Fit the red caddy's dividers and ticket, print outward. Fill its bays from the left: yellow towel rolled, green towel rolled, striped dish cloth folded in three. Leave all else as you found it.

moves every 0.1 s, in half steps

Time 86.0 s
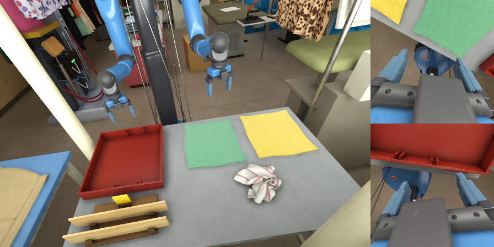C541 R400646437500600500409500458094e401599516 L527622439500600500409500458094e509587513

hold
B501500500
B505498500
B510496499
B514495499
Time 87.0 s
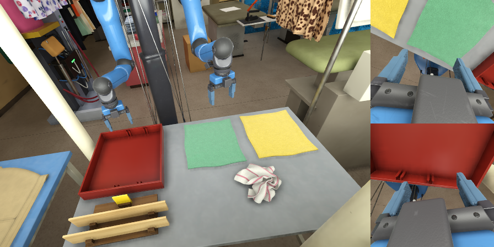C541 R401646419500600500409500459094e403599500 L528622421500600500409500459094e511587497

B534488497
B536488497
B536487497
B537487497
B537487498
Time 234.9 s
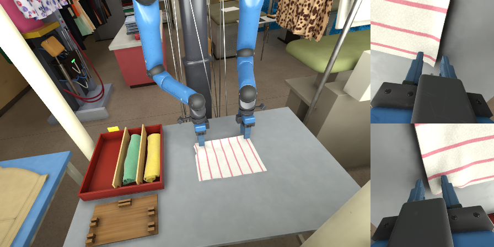C541 R500672406501599488510488401036e450602474 L556672411501599489489511599036e570602496

R502454484518500503500 L501454481518500503500
R503452458515500501500 L505454459515500501500
R505458436508500501500 L509460437509500499500
R506472419506500502500 L511472421504500500500
R505484410 L513482411
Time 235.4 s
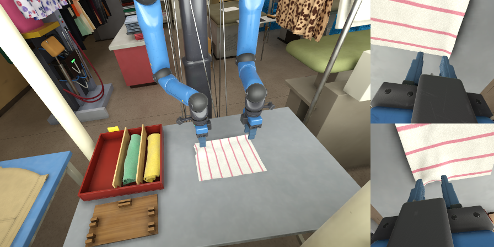C541 R501661392500600500510500401036e460603461 L558661398500600500489500599036e567603478

R505492403 L515490405502500501500
R505496403 L518496404
R504498405 L517500406
R503498413 L514500413
R502498434 L512498436
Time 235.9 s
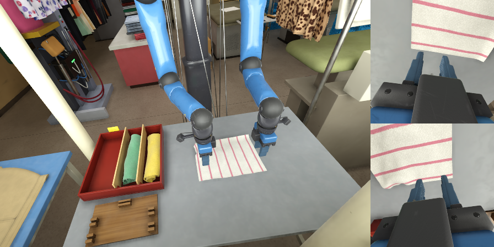C541 R502660366500600501510501401036e470601439 L562660372499600501490499599036e566599452

R502498462 L508498462
R499498485 L501498485
R499498497
L499498502
hold
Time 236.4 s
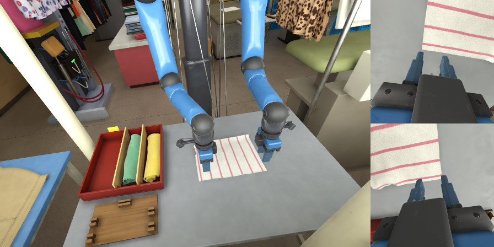C541 R502660361500600500510500401036e472599435 L563660368500600500489499599036e566598447

R502502501
R501508498 L499508497
R497518497 L496518494500502500500
R492532493500502500500 L493532491
R491546490 L491544486498502499500
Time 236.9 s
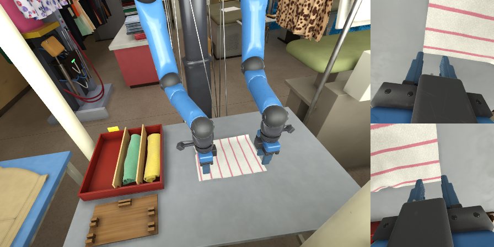C541 R502664360500600500510500400036e472599434 L562664366500600501490499600036e566597445

R492552488498502499500 L491552484498502499500
R491552490 L492552486498502499500
R496546494 L495546492
R499536497498500499491 L499536497498500499491
R500518500 L500518500
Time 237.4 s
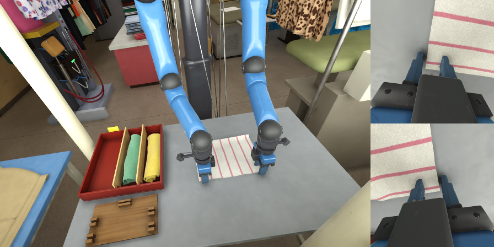C541 R500677358500600499509499400036e472598430 L561677363500600500492500600036e565594440

R499506502500500500482 L499506502500500500483
L501506503
R499506502500500500477 L502506501502500501474
R500506500500500500500 L501506498
R498506499502500501495 L500506500500500500495
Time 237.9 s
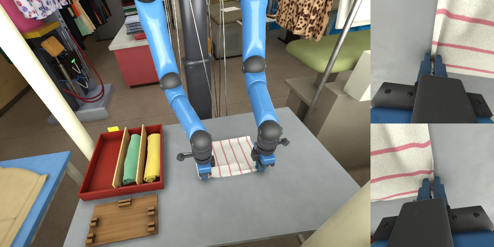C541 R500677358500600499509499400010e472598430 L561677363500600500492500600010e565594439

R498508499502500501495 L500506500500500500495
L502506501502500501500
R498506499502500501500
hold
hold
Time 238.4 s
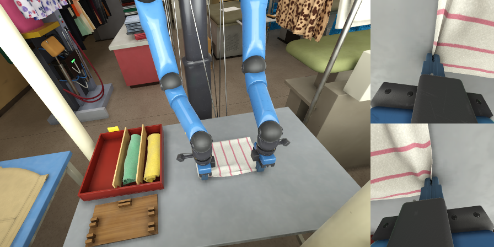C541 R500677358500600501509501400003e473597429 L560677363500600500492500600002e565594438

hold
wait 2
R499494502 L502492501
R500476500500500500500 L502476501
R501448498498500499500 L501448498498500499500
R501424498494500500500 L501426498494500498500
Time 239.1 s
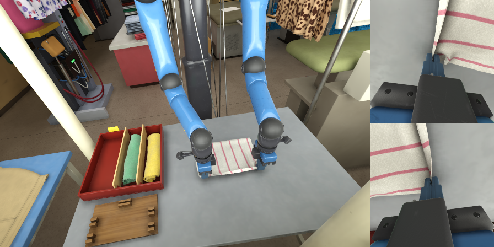C541 R500671358501600500509500400003e472598431 L561671363500600500492500600002e565595441

R505410493487500499500 L500410494485500499500
R508404484479498498500 L501402487479500498500
R509400478473498498500 L503400480474498496500
R510398474468500499500 L503398475469498497500
R510400469467500498500 L503400471467498496500
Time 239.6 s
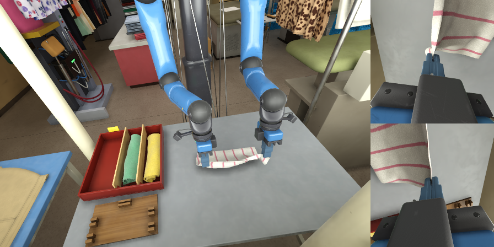C541 R502645353502598479509479403003e470600438 L561645359502598479491521597002e565599450

R509400465467498496500 L506400468467498496500
R508400462465498495500 L507400464467500498500
R508400458465500497500 L509400459465500497500
R505402455465500497500 L513402456465500495500
R505406453465500497500 L513406454465500495500
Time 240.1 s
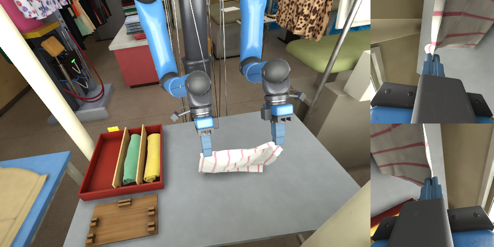C541 R504618342505586449509449415003e471600438 L563618348505586449492551585002e565599451

R504414456467500496500 L513414456467500498500
R502430467471500497500 L510430468471500497500
R499474491484500498500 L507474494484500498500
R497522518 L503522520496500499500
R494554543506500500500 L498554544506500500500
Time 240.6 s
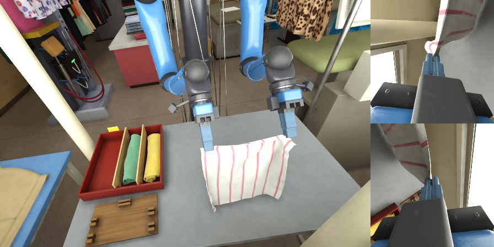C541 R505606337508574433508433426003e470601440 L565606343506574433493567574002e566600453

R492570561514502503500 L494570560513500501500
R490576571516502504500 L494576571515500501500
R491578578516500502500 L494576577516498502500
R490576582516500502500 L493574581517498500500
R488574581516500502500 L493574581517500500500
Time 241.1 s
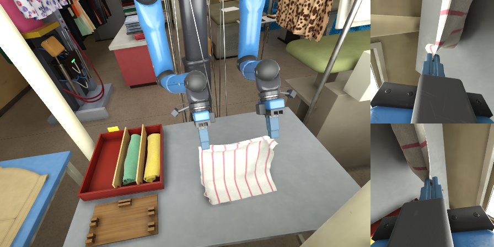C541 R503626356506582444508443418003e463603456 L564626362506582444492557582002e566603471

R490574582516500502500 L494574581516500502500
R490574582516500502500 L493574581516500502500
R490574582516500502500 L492572583516500502500
R490572582518500503500 L494570583517500500500
R489568584518500503500 L494566583517500500500
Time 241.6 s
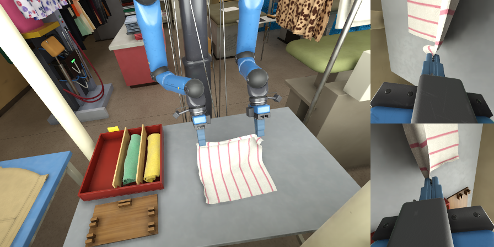C541 R501645378505590456510456411003e455603470 L561645384504590456491544589002e568603488

R489564584516502502500 L492564583516500502500
R489562584516500502500 L492562583516500502500
R489560584516500502500 L492560583516500502500
R488560581516500502500 L492558583516498502500
R489556579516500502500 L493556579516500502500
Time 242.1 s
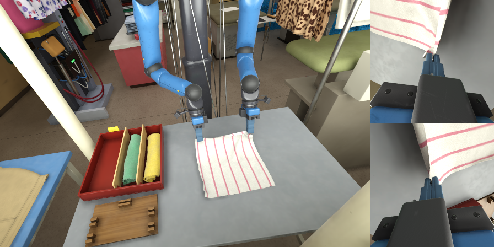C541 R499662400503595469510469405003e445600479 L559662406503595470490530595002e571600503

R490550571513500501500 L494550571513500501500
R492546561508500501500 L495544562
R492542555 L496540554504500500500
R492534548504500501513 L497536546504500500514
R493522534506500500500 L498522533506500500500
